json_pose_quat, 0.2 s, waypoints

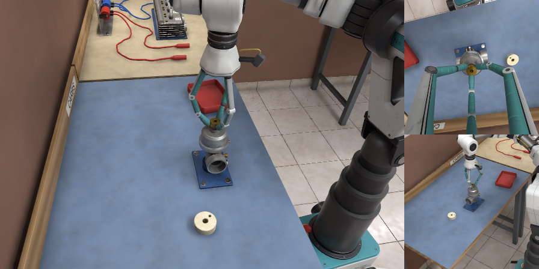R 496 -85 167, 0 0 -100, 73 68 0, 21, tips 0 -17 199, 15 8 199, -14 8 199. Camera 711 479 647, -23 -72 -66, -96 28 4
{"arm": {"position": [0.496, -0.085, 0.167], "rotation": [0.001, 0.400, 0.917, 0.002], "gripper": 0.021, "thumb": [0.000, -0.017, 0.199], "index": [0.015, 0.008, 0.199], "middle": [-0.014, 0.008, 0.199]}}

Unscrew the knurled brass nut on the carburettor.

{"arm": {"position": [0.495, -0.085, 0.168], "rotation": [0.000, 0.416, 0.910, -0.002], "gripper": 0.006, "thumb": [0.000, -0.015, 0.199], "index": [0.012, 0.005, 0.198], "middle": [-0.010, 0.007, 0.198]}}
